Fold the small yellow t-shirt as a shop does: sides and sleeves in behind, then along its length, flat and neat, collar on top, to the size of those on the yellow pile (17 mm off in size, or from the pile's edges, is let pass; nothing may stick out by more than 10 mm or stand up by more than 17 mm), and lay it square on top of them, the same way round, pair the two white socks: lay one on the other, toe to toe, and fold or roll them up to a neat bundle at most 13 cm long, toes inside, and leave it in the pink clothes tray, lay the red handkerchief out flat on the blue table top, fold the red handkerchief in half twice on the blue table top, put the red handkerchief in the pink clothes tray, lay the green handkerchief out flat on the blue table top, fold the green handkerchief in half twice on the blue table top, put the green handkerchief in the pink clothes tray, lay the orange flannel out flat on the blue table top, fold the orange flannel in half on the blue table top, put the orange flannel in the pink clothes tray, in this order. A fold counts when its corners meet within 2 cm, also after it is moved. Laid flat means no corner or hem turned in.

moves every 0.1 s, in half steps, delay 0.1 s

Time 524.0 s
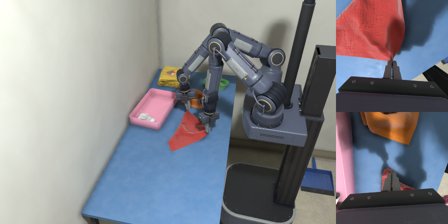C538 R526779616514599499599486492002e568660623 L550782568499600499588502547002e557647557

R493454483501470511500e520466503 L504444495501488498500
R492454480499470508500 L504446493501484498500
R489454477498470506500 L507446492501482498500
R486454474499468504500 L508448488500482500500
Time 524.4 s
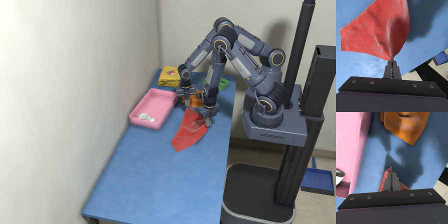C538 R523769611507600501599493514002e572654623 L551771566500600499582500557002e562637545

R482454473499468504500 L508452488500482500500
R481454468498470506500 L511452487500482500500
R480454466498470506500 L511452485500482500500
R482456466498470506500 L511454485500484500500
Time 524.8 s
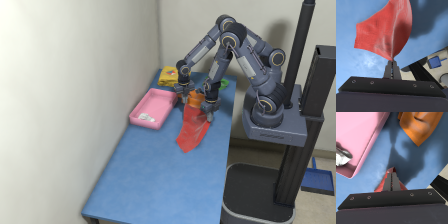C538 R519760605504600501593496536002e575650621 L552761563500600500574500567002e569630537

R481456464498468506500 L510454484500482500500
R481458464499470504500 L510456484500482500500
R481458462499470504500 L510458484500482500500
R482458460499470502500 L508458484500482500500
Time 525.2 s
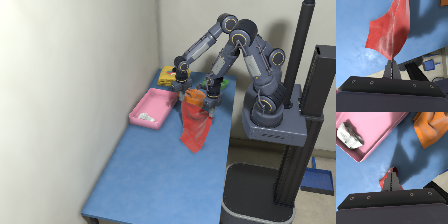C538 R514750596500600500581500559002e576649620 L554750560500600500564500577002e577625528

R482460458499472502500 L508458484500482500500
R483460456500470500500 L506456483500482500500
R483460456500470500500 L506458481500482500500
R482460454500472500500 L506460481500482500500
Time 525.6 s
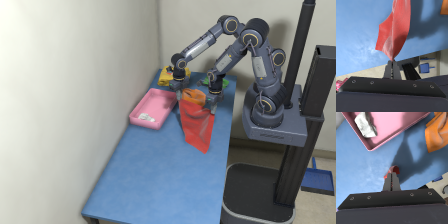C538 R510742588500600500568500573002e575650616 L555742556500600500554500584002e586621520

R483462450500472500500 L506462481498482499500
R481462449500472500500 L504462480498482499500
R480462447499470502500 L505462479500482500500
R480462447499472502500 L505464479500482500500
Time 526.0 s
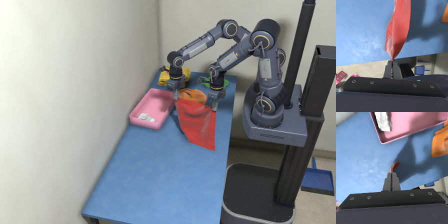C538 R505734577500600500552500586002e573654610 L556734552500600500543500590002e594620512

R481462443500472500500 L506464477500482500500
R482466446500472500500 L503466478499484502500
R485470451500474500500 L503470480499486502500
R488476460500480500500 L503476486500488500500
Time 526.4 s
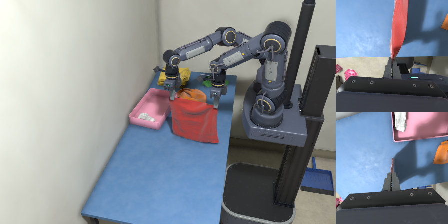C538 R501727565500600500533500594002e571662601 L556727547499600500532500595002e601620504

R491482472500486500500 L503484491500490500500
R496490486 L504492495
hold
hold
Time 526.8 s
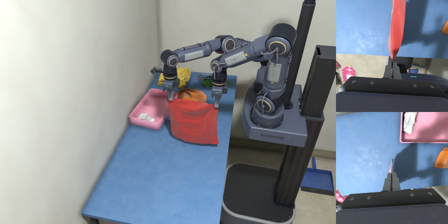C538 R500725561500600500528500596002e569667597 L556725545500600500527500596002e603620502

hold
hold
hold
hold
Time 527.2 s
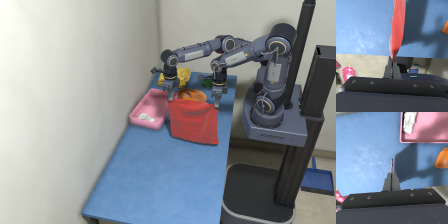C538 R500725561500600500528500596002e569667597 L556725545500600500527500596002e603620502

R503498503
hold
hold
hold
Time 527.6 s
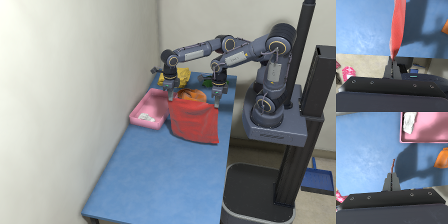C538 R500725561500600500528500596002e569667597 L556725545500600500527500596002e603620502

R504498501
hold
hold
hold
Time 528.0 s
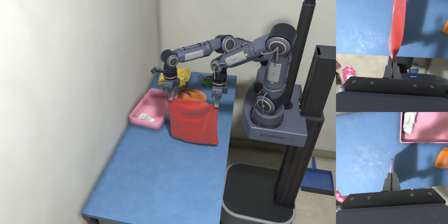C538 R500725561500600500528500596002e570667597 L556725545500600500527500596002e603620502

hold
hold
hold
hold
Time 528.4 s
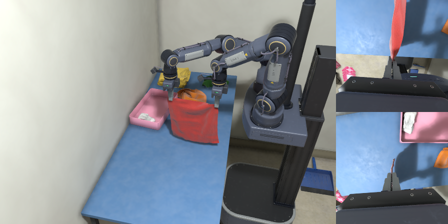C538 R500725561500600500528500596002e570667597 L556725545500600500527500596002e603620502

hold
hold
hold
hold
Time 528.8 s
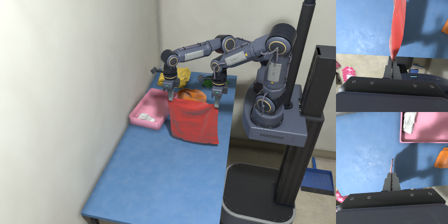C538 R500725561500600500528500596002e570667597 L556725545500600500527500596002e603620502

hold
hold
hold
hold
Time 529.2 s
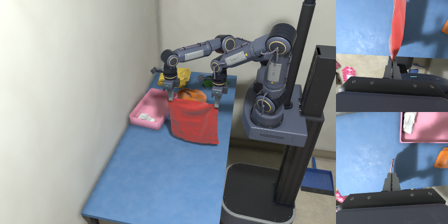C538 R500725561500600500528500596002e570667597 L556725545500600500527500596002e603620502

hold
hold
hold
R501508496 L501508496
R499520491 L501518490
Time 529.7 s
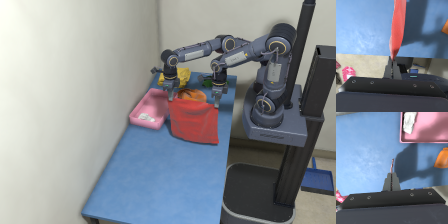C538 R500725561500600500528500596002e569667597 L556726545500600500527500596002e602620502

R495534490 L502532488
R495540496 L504540493498500499500
R501542511495500503500 L508544507496500501500
R507542528492500504500 L513544525493500502500
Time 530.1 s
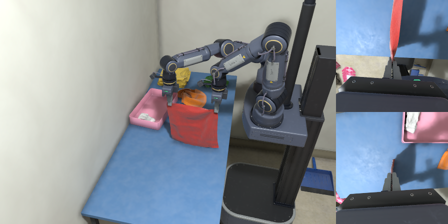C538 R498734560500600499528501596002e568670597 L556734543500600499527501596002e597620507

R512538540492500504500 L516540539493500502500
R514538545493500502500 L517538544493500502500
R514536545493498502500 L515538543493500502500
R514538545493498502500 L515540543493500502500
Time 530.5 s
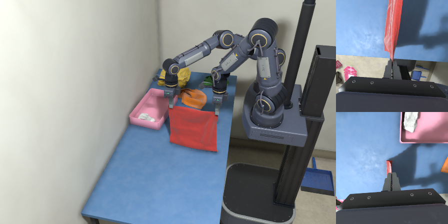C538 R501743569498600494527506596002e569662608 L559743552498600493528507596002e588620521

R513536542493500502500 L515538543495498503500
R513536542493500502500 L515536543495500503500
R515536543493500502500 L514536545493500502500
R515536543493500502500 L515536543493500502500
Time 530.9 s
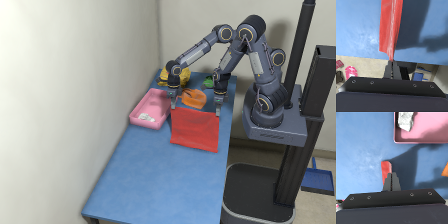C538 R503751578497599489527512596002e569660617 L562751561497599488527512595002e582623538

R513536542492500504500 L516538541493500502500
R513536542492500504500 L513538542495500503500
R513538542493500502500e495510547 L513538542495500503500
R513538542493500502500e495514547 L513538542493500502500
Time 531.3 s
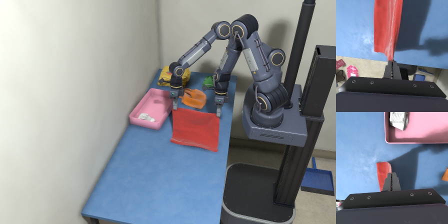C538 R506759587495599484527517595002e569660626 L564760570495599484527517595002e580629555

R514538541493500502500e496514543 L514538541493500502500
R514536541495500503500 L514538539493500502500
R514538541495500503500 L514538541495500503500
R513540542493500502500 L514538541495500503500
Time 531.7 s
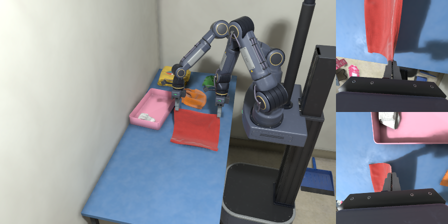C538 R509768596494598479527522594002e568662635 L567768579494597478527523594002e581637570

R514538541493500502500 L512538540495500503500
R512538540495500503500 L512540540495500503500
R512540540495500503500 L514540541496500501500
R513540542 L514538541496500501500
